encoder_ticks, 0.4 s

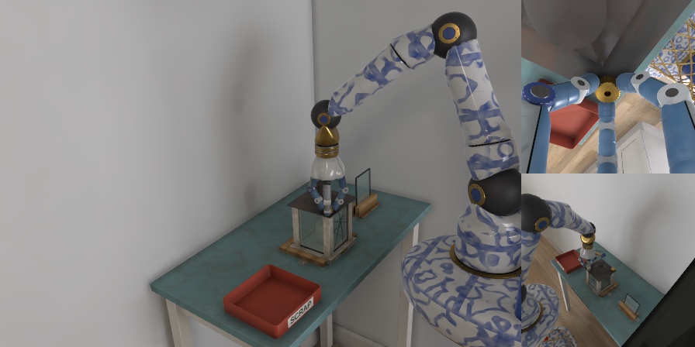R joints 32 22 46 116 -20 51 -157, 450 46 169, -1 1 -100, -100 -2 1, 21, tips 0 -18 147, 16 9 147, -17 8 147. Torso joints 537. Base. Camera -168 1001 773, 61 -69 -40, -77 -64 -7
2414,2296,2568,3365,1825,2624,260,21,0,-18,147,16,9,147,-17,8,147,537,0,0,2048

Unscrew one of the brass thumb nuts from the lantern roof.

2415,2297,2571,3364,1825,2626,249,30,0,-23,147,20,12,147,-20,11,147,537,0,0,2048
